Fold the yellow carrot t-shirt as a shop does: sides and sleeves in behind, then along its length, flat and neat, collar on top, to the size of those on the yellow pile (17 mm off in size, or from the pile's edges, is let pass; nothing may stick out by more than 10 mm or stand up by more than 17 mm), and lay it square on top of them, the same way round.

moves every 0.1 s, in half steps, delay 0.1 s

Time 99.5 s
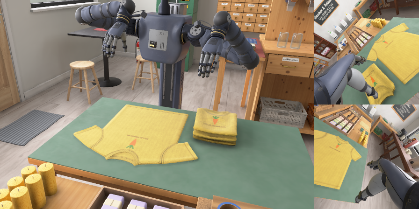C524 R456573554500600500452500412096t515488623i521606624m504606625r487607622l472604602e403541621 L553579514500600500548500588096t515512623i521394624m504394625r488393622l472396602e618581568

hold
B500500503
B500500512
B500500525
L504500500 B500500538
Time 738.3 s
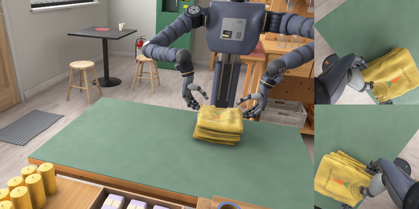C524 R553618519575552458449585514050t515514624i521579625m504580625r487580621l472581610e493580605 L596619505415552508450415517050t515486625i521421625m504421626r487420622l472418609e693540530

R508496498 L492496502
R508496498 L492496502
R508496498 L492496502
R506498498 L494496502
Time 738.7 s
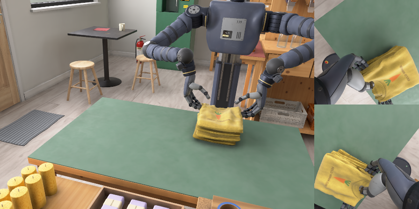C524 R555617518575552458449585514050t515514624i521579625m504580625r487580621l472581610e494580604 L595618505415552508450415517050t515486625i521421625m504421626r487420622l472418609e691540530

R506498498 L494496502
R506498498 L492496502e494494496
R506496498 L492496502e491490499
R506498498 L494496502
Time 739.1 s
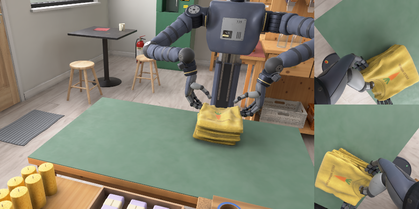C524 R556617518575552458449585514050t515514624i521579625m504580625r487580621l472581610e495580603 L593618506415552508450415518050t515486625i521421625m504421626r487420622l472418609e690539530

L497498503
R504498499 L497498503
R502498499
hold
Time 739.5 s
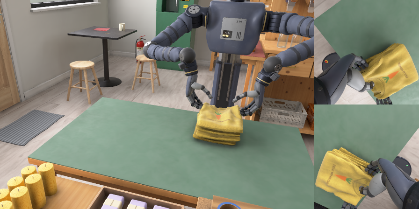C524 R557617517575552458449585514050t515514624i521579625m504580625r487580621l472581610e495580603 L592617506415552508450415517050t515486625i521421625m504421626r487420622l472418609e689538529

hold
R497500503
R493502504 L498500501
R490502503
R490500503 L498500501
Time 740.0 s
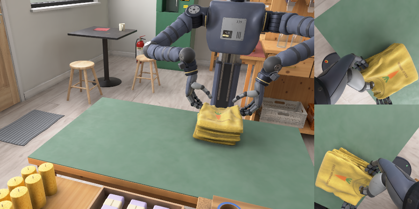C524 R556617518575552458449585514050t515514624i521579625m504580625r487580621l472581610e495580603 L592617506415552508450415517050t515486625i521421625m504421626r487420622l472418609e689538529

R489500504
R487500504
R485500505 L502500499
R485500505 L506502498
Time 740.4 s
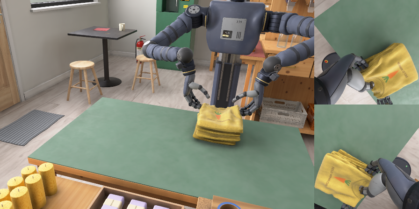C524 R554617518575552458449585514050t515514624i521579625m504580625r487580621l472581610e494580605 L592617506415552508450415517050t515486625i521421625m504421626r487420622l472418609e689538529

R485500505 L511504496
R485500505 L513504496
R487500504 L515504495
R489498504 L513504496
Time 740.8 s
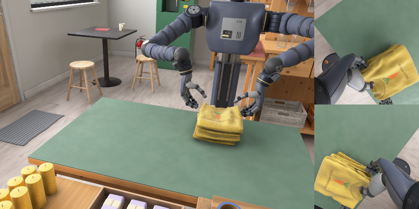C524 R550617519575552458449585514050t515514624i521579625m504580625r487580621l472581610e492579607 L594618506415552508450415518050t515486625i521421625m504421626r487420622l472418609e691539530

R490498503 L513504496
R490498501 L513504494
R490498501 L515504493
R491498499 L517502493
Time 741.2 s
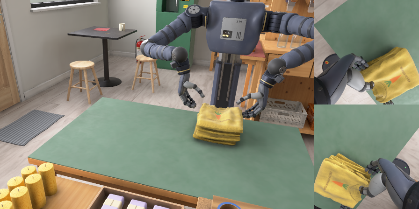C524 R549617520575552458449585514050t515514624i521579625m504580625r487580621l472581610e491579608 L596619505415552508450415517050t515486625i521421625m504421626r487420622l472418609e693539531

R493498498 L516502491
R495496497 L514504491
L509504495
L504500499
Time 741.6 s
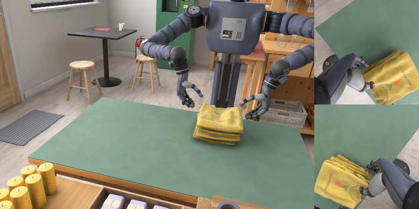C524 R547616520575552458449585514050t515514624i521579625m504580625r487580621l472581610e491579608 L600619503415552508450415518050t515486625i521421625m504421626r487420622l472418609e695540531

hold
hold
L497496503
L493492504
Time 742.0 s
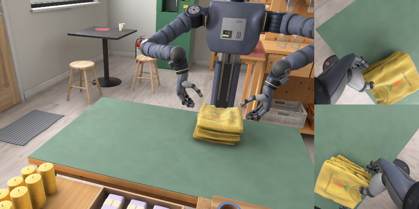C524 R546616519575552458449585514050t515514624i521579625m504580625r487580621l472581610e491578608 L600619503415552508450415517050t515486625i521421625m504421626r487420622l472418609e695540532

L489490506
L489492506
L491496505
L490500503
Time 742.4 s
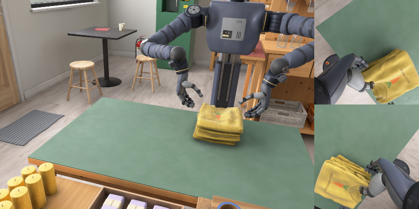C524 R547616519575552458449585514050t515514624i521579625m504580625r487580621l472581610e491578608 L598618504415552508450415517050t515486625i521421625m504421626r487420622l472418609e694539531

L490500503
L490500503
L490500503
L490500503
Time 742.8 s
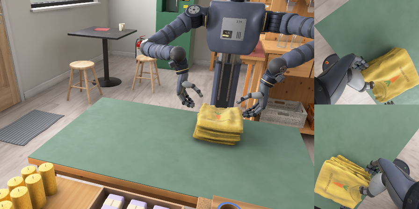C524 R547616519575552458449585514050t515514624i521579625m504580625r487580621l472581610e491578608 L596618505415552508450415518050t515486625i521421625m504421626r487420622l472418609e693539531

L490500503
L492500502
L492500502
L490498503
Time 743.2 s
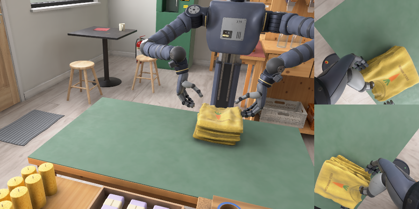C524 R547616519575552458449585514050t515514624i521579625m504580625r487580621l472581610e491578608 L594618505415552508450415518050t515486625i521421625m504421626r487420622l472418609e691540530

L491498505e492494496
L490498503r501500500e489492497
L492500502
L492500502
